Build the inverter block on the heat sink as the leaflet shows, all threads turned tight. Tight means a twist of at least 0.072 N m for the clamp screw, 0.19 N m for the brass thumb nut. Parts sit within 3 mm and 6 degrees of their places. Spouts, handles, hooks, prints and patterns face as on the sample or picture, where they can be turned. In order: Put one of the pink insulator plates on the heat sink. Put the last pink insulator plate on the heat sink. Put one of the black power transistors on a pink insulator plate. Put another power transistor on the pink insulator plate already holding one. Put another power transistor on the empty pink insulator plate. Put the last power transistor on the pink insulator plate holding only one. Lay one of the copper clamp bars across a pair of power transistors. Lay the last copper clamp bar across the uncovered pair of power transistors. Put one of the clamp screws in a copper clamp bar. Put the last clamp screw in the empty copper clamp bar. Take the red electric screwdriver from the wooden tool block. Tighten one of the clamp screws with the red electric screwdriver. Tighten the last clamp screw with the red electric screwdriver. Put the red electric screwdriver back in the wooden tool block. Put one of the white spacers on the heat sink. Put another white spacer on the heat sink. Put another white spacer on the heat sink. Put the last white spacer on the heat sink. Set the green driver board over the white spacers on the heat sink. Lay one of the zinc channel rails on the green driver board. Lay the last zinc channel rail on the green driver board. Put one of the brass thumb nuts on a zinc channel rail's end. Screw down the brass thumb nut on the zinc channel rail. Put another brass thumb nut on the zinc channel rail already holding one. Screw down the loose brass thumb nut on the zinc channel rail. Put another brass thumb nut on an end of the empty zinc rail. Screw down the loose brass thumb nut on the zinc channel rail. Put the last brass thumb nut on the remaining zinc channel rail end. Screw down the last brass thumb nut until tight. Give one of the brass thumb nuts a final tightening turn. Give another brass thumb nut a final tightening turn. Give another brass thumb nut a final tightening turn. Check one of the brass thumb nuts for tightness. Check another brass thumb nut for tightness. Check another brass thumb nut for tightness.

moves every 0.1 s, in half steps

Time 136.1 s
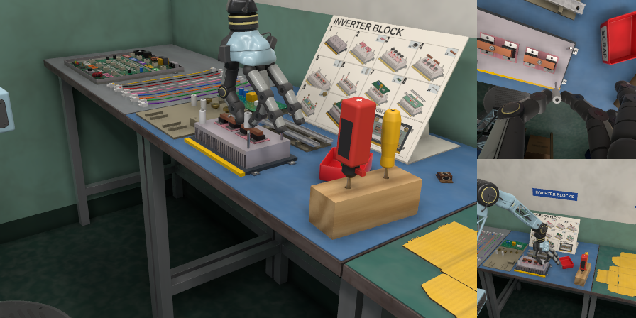C524 R504587505505600496574493433011t500481676i530610667m500516678r470611668e417439505

R502502500492500501500
R502506500488500499500
R502512502490500499500
R500514500
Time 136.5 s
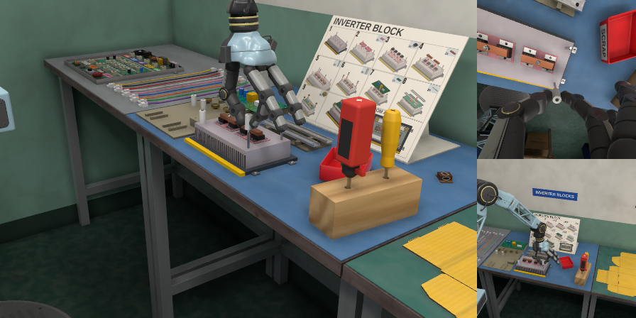C524 R505588505505599490574489433011t500481676i530610667m500516678r470611668e418440509

R500510500
hold
hold
hold
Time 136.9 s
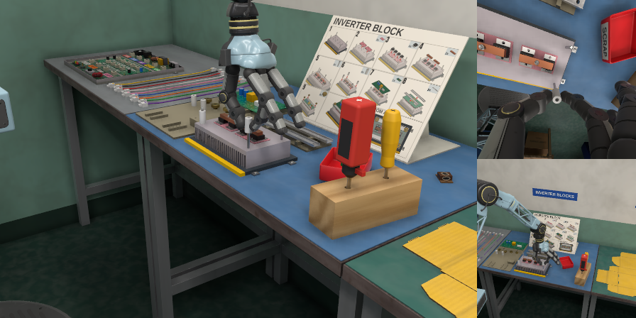C524 R505590505505599489574489433011t500481676i530610667m500516678r470611668e418441509

R500514500
R500528500
R500534500
R498530500
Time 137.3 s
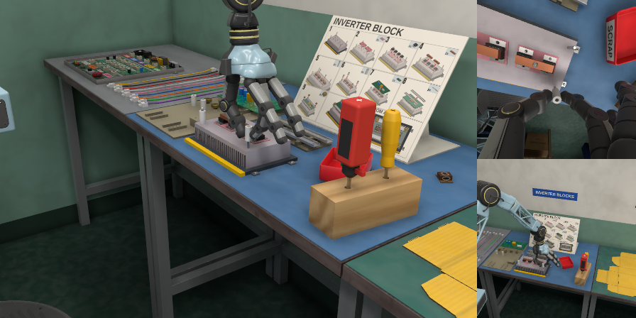C524 R505595505505599489574489433011t500481676i530610667m500516679r470611668e421443510

R498524500
R500518500
hold
hold
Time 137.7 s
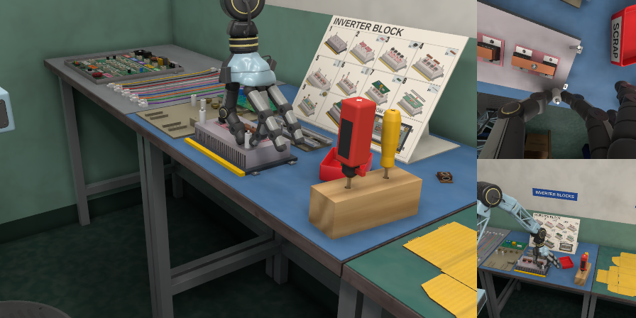C524 R505598505505599489574489433011t500481676i530610667m500516679r470611668e423444510

R500500500
hold
Rm500496498
Rt500501500m500499500
Rt500499500m500501500
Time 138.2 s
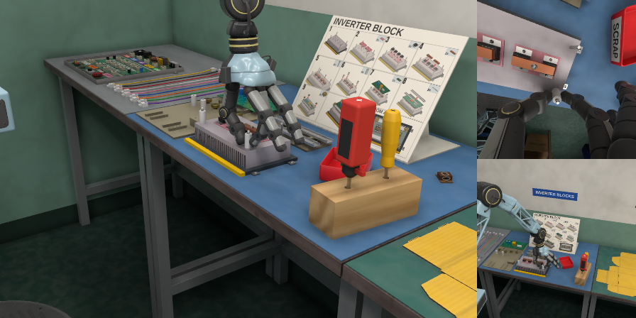C524 R505598505505599489574489433012t500481676i530610667m500517679r470611668e423444510

hold
Rt500499500m500501500
Rt500499500m500501500
Rt500497500m500503500
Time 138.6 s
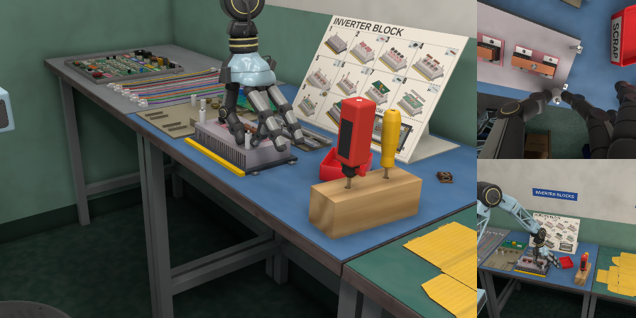C524 R505598505505599489574489433015t500480676i530610667m500518679r470611668e423444510

Rt500495500i500505497m500505500r500504497
Rt500496500i500509494r500509493
Ri500510492m500502499r500511492
Ri500508493r500509493
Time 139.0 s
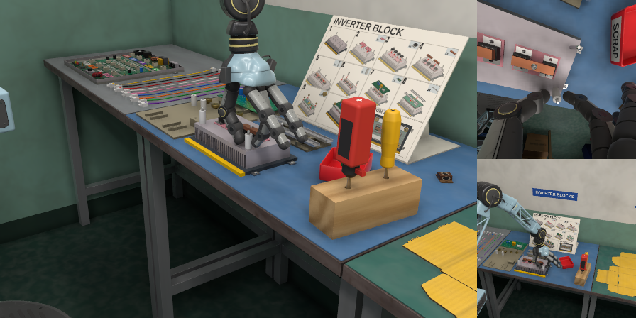C524 R505598505505599489574489433023t500475676i530619661m500522678r470621660e423444510

Ri500506495r500505496
R500494500r500502498
R500472500
R498446504
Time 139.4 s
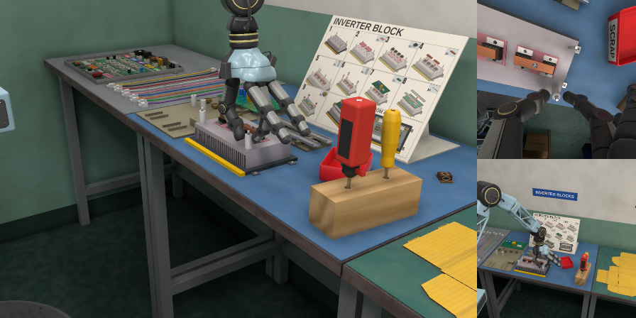C524 R505595505505599489574489433023t500475676i530624657m500522678r470622659e422443510

R491434525500494500500r500503497
R482440551502488502500
R473464580502484502500
R466486601502480502500
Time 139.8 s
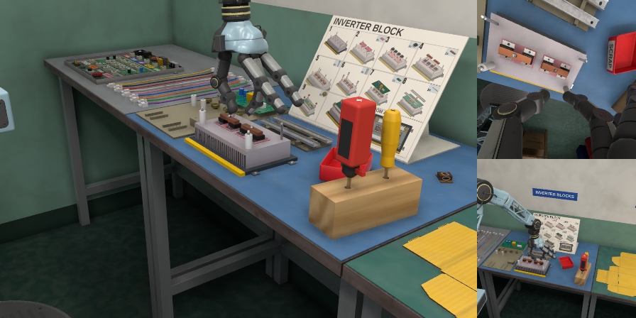C524 R501584515506599491579490439023t500475676i530624657m500522678r470622659e413437512

R463500609500478502500
R465500609502478502500i500501500
R464500607502478502500
R464500607502478500500e487498524
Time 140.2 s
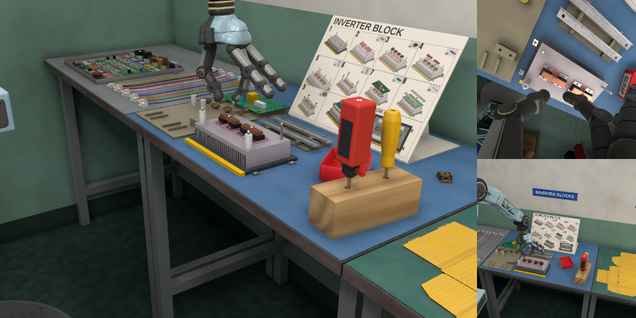C524 R492584541506600493589491454023t500475676i530625657m500522678r470622659e409436519

R463500609502478500500
R463500609502478502500
R465500609502478502500
R465502609504478502500
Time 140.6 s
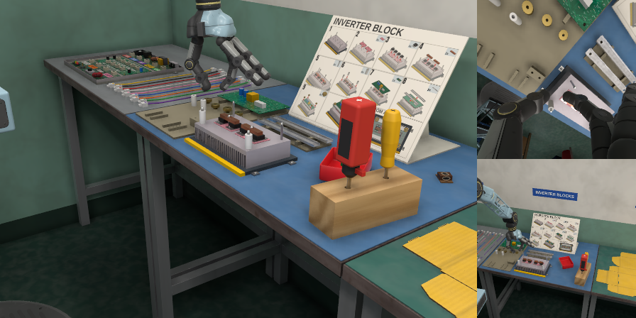C524 R484584565507600495595492470023t500475676i530624658m500522678r470622659e406437526

R464500607504478500500
R464500607504478500500
R463500609504476500500
R462500607502476502500
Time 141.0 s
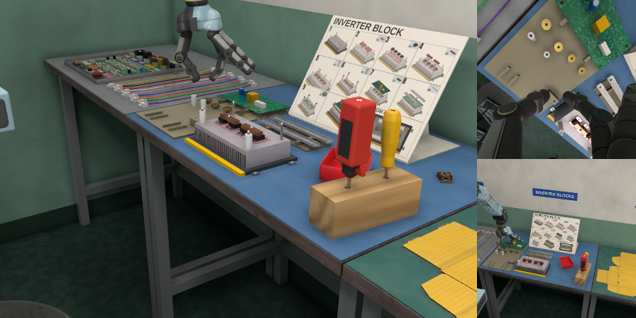C524 R476584588508600498599492487023t500475676i530624658m500522678r470622659e405438533

R465500609502478502500
R464502607504480500500
R466510601504480500500
R472522586504482500500
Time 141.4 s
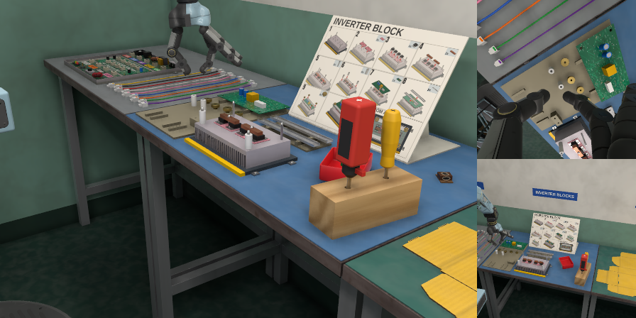C524 R469586611508600501600492502023t500475676i530624658m500522678r470622659e404442542

R484548552502488500500e524528531
R492566521
R500566500
R500552498
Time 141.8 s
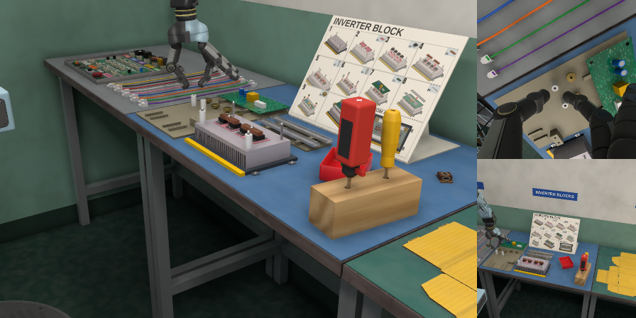C524 R467598616507600501600492505023t500475676i530624658m500522678r470622659e409449549

R500526498
R500508498
hold
hold
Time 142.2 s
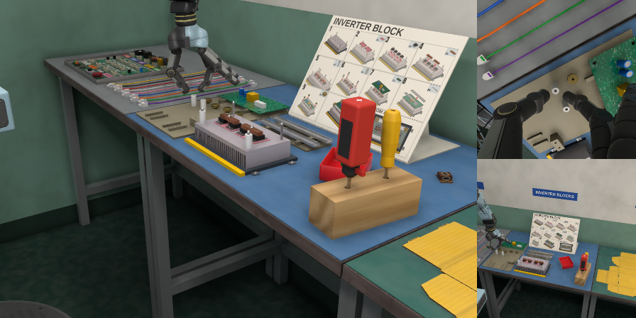C524 R467601616508600502600492505023t500475676i530624658m500522678r470622659e410450551

R500516500
R500532500
R500536500
R500528500
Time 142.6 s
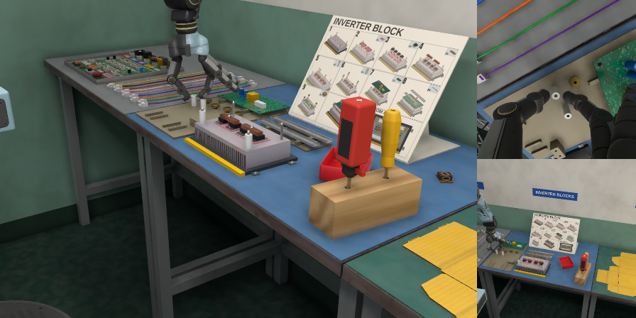C524 R467607615507600502600492505023t500475676i530624658m500522678r470622659e412453553

R498520498
R498516500
hold
hold
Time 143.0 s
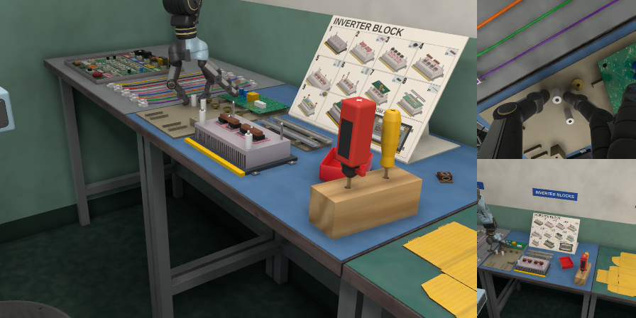C524 R467609615508600502600492505023t500475676i530624658m500522678r470622659e413454554

hold
Rt500503499m500499500r500503498
Rt500506499m500496500
hold
Rt500505500m500496500
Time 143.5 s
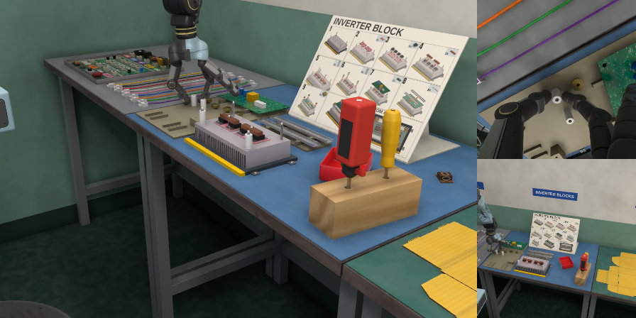C524 R467609615508600502600492505018t500479676i530624658m500520678r470624658e413454554

Rt500504500m500495500
Rt500504500
Rt500501499i500501499m500498499
Rt500502499i500498501m500496498r500495504
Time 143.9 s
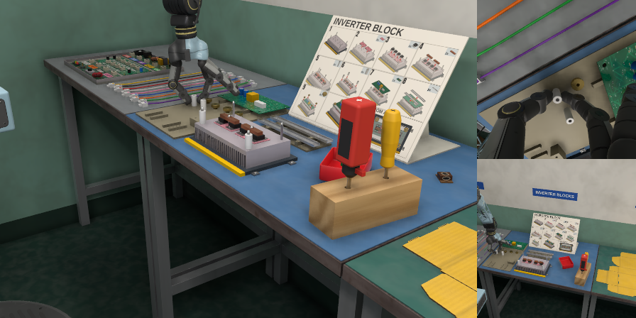C524 R467609615508600502600492505012t500482676i530624658m500517678r470625657e413454554

R502498500i500496503r500493506
R502490498t500504499i500496503m500495499r500493506
R502478496r500494505
R506462485500504500500i500502499r500493505
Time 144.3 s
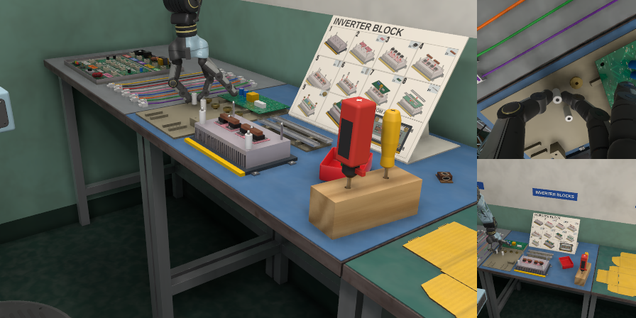C524 R467607615508600502600492505011t500482676i530614666m500517678r470617663e413453553

R515450472500506500500
R525436457500510502500
R533424442500514502500t500503499i500501499m500495498r500498502
R542426429498516500500
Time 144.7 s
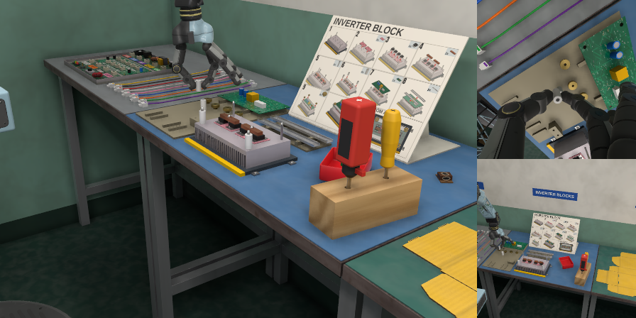C524 R472594607507600502600493498011t500482676i530617664m500517678r470612667e409446544

R546440416498518500500i500498501
R553464407498522500500
R557482403500524500500i500496502r500501499
R557494401500522502500i500496503e519496457
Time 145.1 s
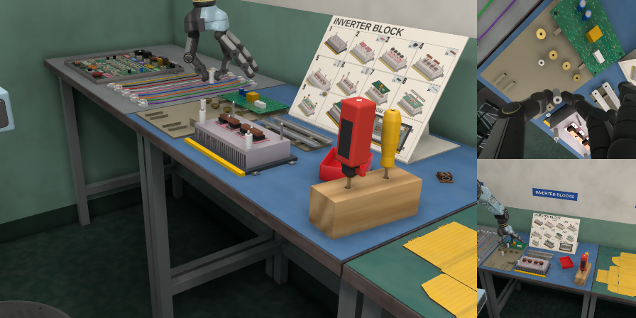C524 R483585587508600500598492482011t500482676i530614665m500517678r470611668e408441534

R558498398498522500500e523500459
R558500398498524500500r500499500
R557500401498524500500
R557500401500524500500
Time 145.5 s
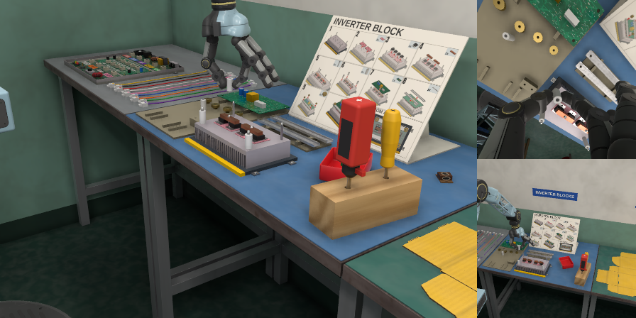C524 R496585566507600498594493466011t500482676i530611668m500517678r470611668e413441526

R558500398500522500500
R558500398498522498500
R558500398498524498500
R557500401498524500500
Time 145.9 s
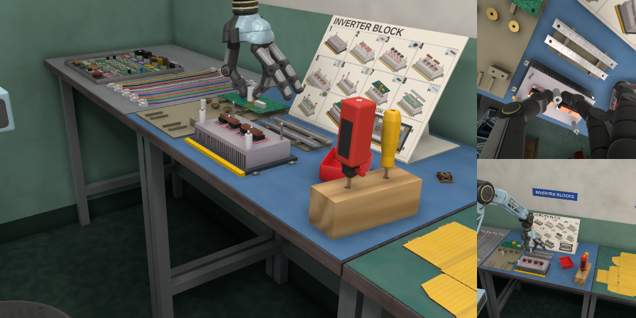C524 R508585544507600497586493450011t500482676i530611668m500517678r470610667e419443519

R556500399498522500500
R555500405500522498500
R550502411500520498500
R537510435500516500500
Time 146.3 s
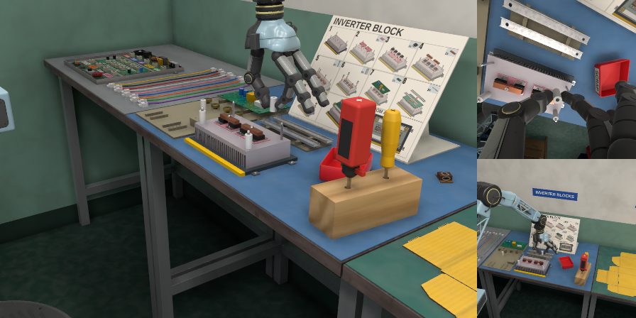C524 R520585523506600496577493437011t500482676i530611668m500517678r470610667e425446513

R523516459498510500500
R510510481
hold
R500498500500500498500
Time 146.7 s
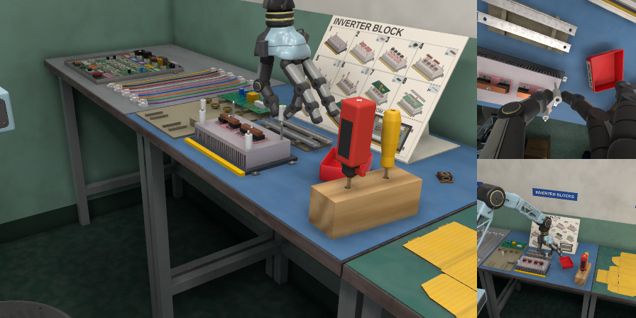C524 R523587518505600495574493433011t500482676i530611668m500517678r470611667e428448512

R500500502
hold
hold
hold
R500502500
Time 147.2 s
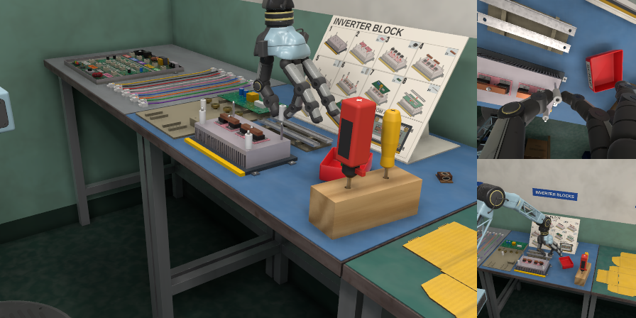C524 R524587518506600495574492433011t500482676i530611668m500517678r470611667e428448512

R500506500500500498500
R498512500
R498514500
R500510500
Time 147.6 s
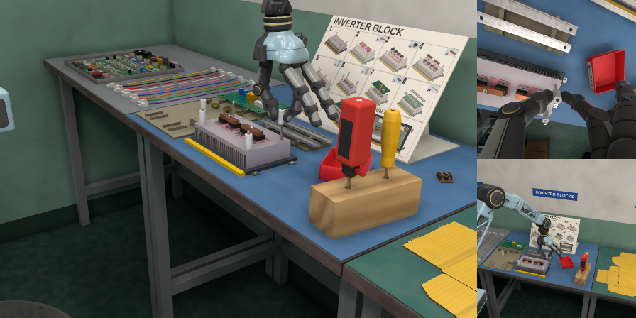C524 R523589518507600495574491433011t500482676i530611668m500517678r470611667e428449512

hold
hold
R500514500
R500528500e516512496
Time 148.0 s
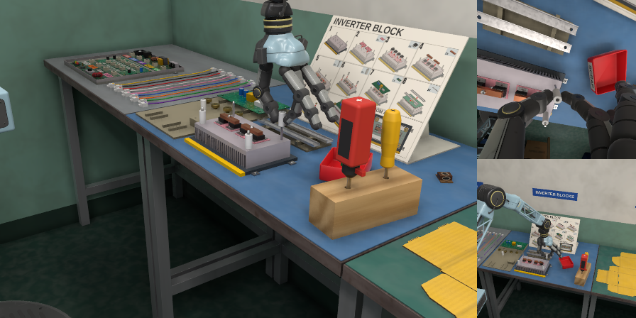C524 R523592518507600495574491433011t500482676i530611668m500517678r470611667e429449512

R500536500
R500532500
R500524500
R500516500
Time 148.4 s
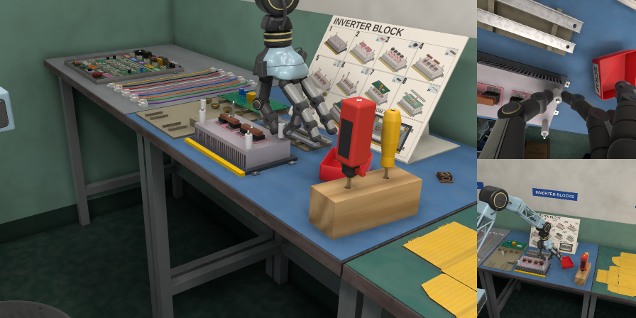C524 R524598518507600495574491433011t500482676i530611668m500517678r470611667e433452512

hold
hold
hold
R500500500t500502500m500496499
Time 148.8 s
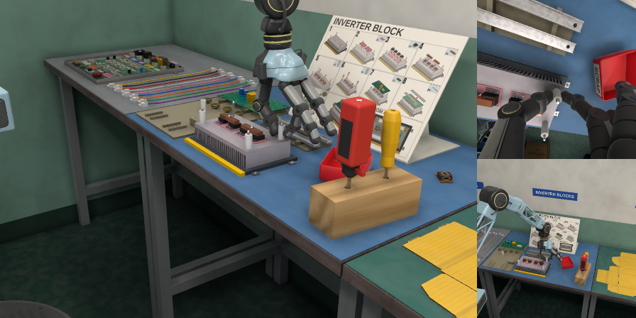C524 R523598518507600495574491433011t500482676i530611668m500517678r470611667e433453512

Rt500501500m500499500
Rt500500499m500501500
Rt500499500
Rm500501500
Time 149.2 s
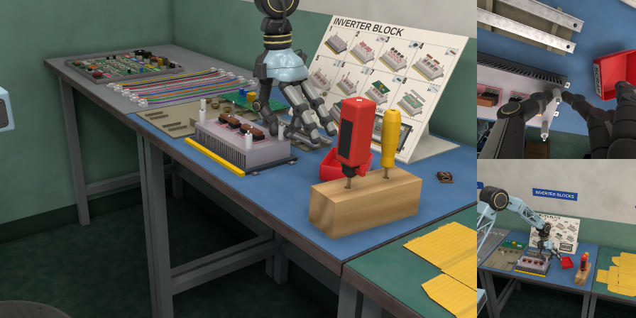C524 R524598518507600495574491433013t500481676i530611668m500518678r470611667e433453512

Rt500498500m500501500
Rt500497500m500503500
Rt500496500m500504500
Rt500496500i500507495m500503500r500507495
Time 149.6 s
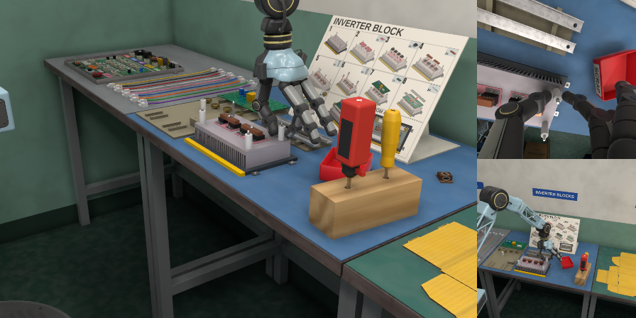C524 R524598518507600495574491433020t500478676i530611668m500522678r470611667e433453512

Ri500510492r500510493
Ri500510492r500510493
Ri500507494r500507494
R500496500i500505496r500504496
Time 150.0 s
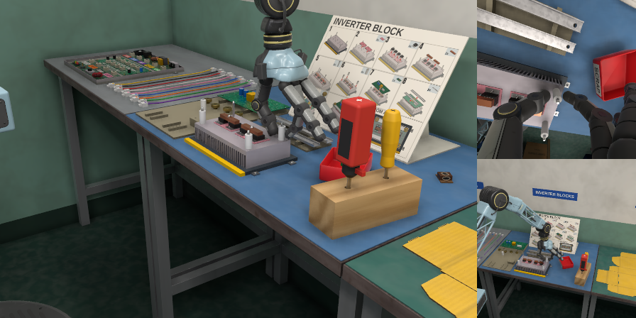C524 R524598518507600495574491433023t500476676i530622659m500522679r470622659e433453512

R500472500r500503497
R498448504
R488434522500498500500
R477438543500496500500
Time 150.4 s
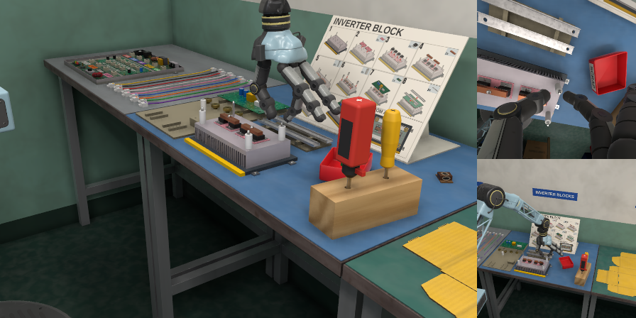C524 R523589519507600495574491434023t500476676i530625657m500522679r470624657e428448513

R462462569500494500500
R450486587500492502500
R445500597500492502500
R445502597500492500500
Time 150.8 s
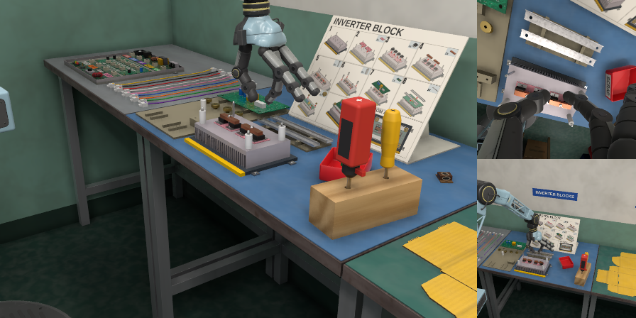C524 R511585539507600495578492438023t500476676i530625657m500522679r470624657e420443519

R445500597500492500500
R447500597500492502500e475492529
R447500597500490502500
R447500595500490502500
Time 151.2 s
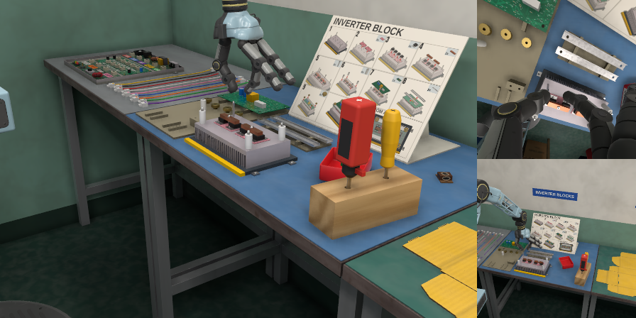C524 R500584560507600496582492444023t500476676i530625657m500522679r470624657e414442526

R445500597502492500500
R445500597502492500500
R445500597500492502500
R445500599500492502500
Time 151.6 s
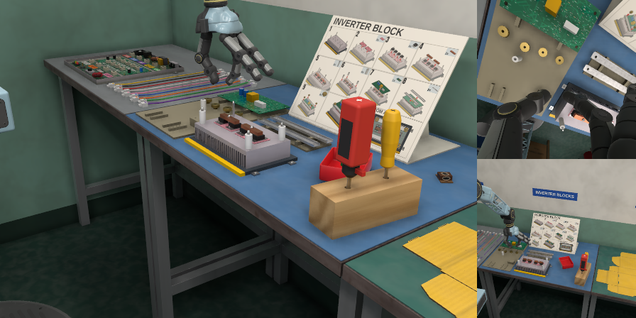C524 R488584581507600496585492448023t500476676i530625657m500522679r470624657e409441535

R447500597502492500500
R447502593502490500500
R452512584500492500500
R460530573500494502500
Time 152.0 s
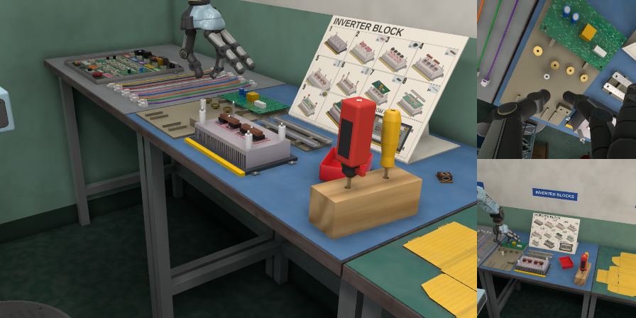C524 R477586600507600497588492454023t500476676i530625657m500522679r470624657e404443544

R477550543
R493566513502498500500e527528521
R500564500
R500548498
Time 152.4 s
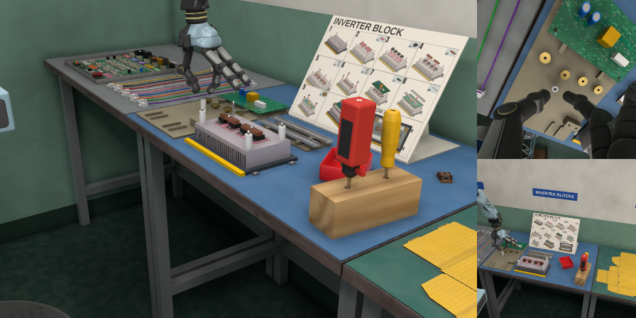C524 R475599604507600497589493455023t500476676i530625657m500522679r470624657e408449550

R500524498
hold
hold
R500500500
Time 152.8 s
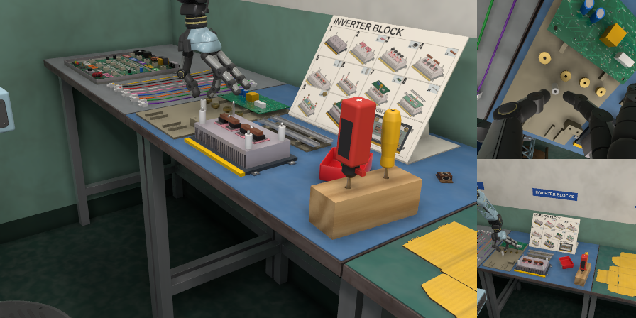C524 R475601604507600498589493455023t500476676i530625657m500522679r470624657e410450551

R500504500
R500518500
R500530500
R500532500
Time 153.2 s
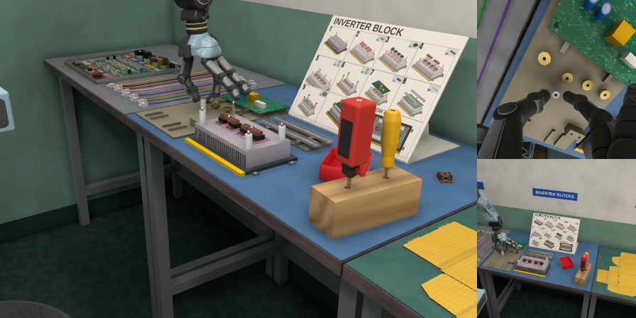C524 R475606604507600498589493455023t500476676i530625657m500522679r470624657e411452552

R500524498
R498518498
R500516500
hold
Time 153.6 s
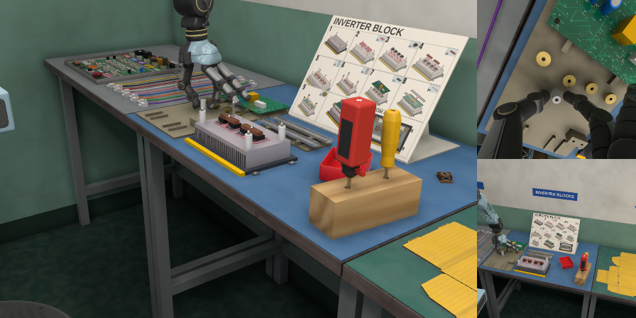C524 R475610604507600498589493455023t500476676i530625657m500522679r470624657e413454554

hold
hold
hold
Rt500502500m500497500
Rt500505500m500494500
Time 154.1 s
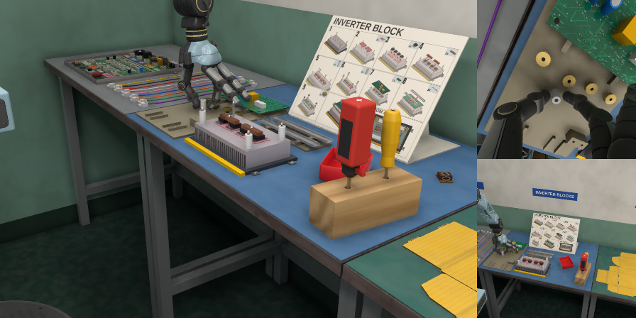C524 R475609604507600498589493455021t500477676i530625657m500521679r470624657e413454554

Rt500505500
Rt500505500m500494500
Rt500505500m500494500
Rt500501500m500497499
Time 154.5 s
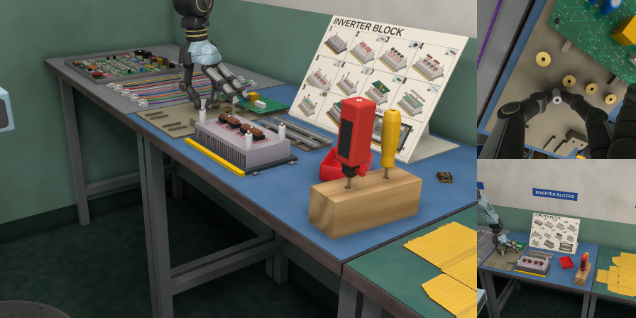C524 R475609604507600498589493455011t500481676i530625657m500516679r470624657e413454554

Rt500503498i500498502m500494497r500497503
Ri500496504r500495504
R500498500t500505499i500495505m500493498r500494505
R500488500i500495504m500494498r500493505
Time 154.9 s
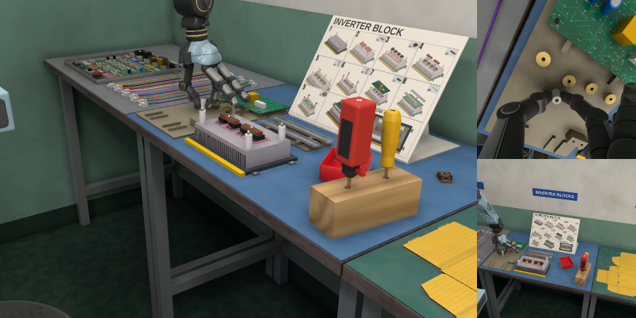C524 R475609604507600498589493455011t500481676i530620661m500516678r470619661e413454554

R502476496
R506464485500502500500i500498501r500495504
R513452474500506500500
R519432459498508500500t500504498i500503498r500496503
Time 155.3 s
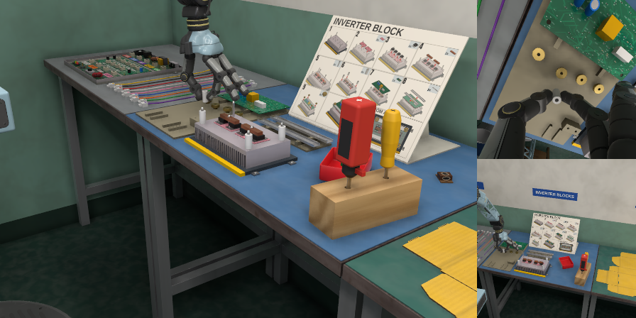C524 R477600600507600498588493452011t500482676i530612667m500516679r470614666e410450550

R526418445498508500500
R536424427500512502500
R544440414500514502500
R549468404498516502500
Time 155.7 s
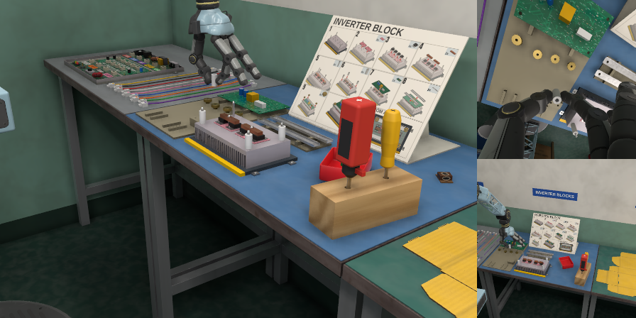C524 R485585584507600497583493445010t500482676i530616665m500516679r470611667e407442539

R548488398498516500500e519492455
R550500397500518500500
R547500404500516500500
R534508429498512500500
